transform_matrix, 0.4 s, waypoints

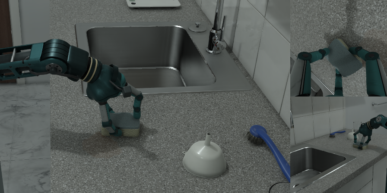R 180 478 27, -1 40 -92, 3 -92 -40, 60, tips 0 -36 152, 35 20 153, -34 20 153. Camera 1184 327 705, -84 17 -51, 17 98 5
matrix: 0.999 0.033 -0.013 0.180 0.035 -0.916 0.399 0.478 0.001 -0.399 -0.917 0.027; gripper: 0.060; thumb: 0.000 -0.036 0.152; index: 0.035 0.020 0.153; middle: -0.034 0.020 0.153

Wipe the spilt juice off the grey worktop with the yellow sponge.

matrix: 0.999 0.032 -0.016 0.174 0.036 -0.915 0.401 0.488 -0.002 -0.401 -0.916 0.028; gripper: 0.046; thumb: 0.000 -0.034 0.152; index: 0.033 0.019 0.152; middle: -0.031 0.018 0.152
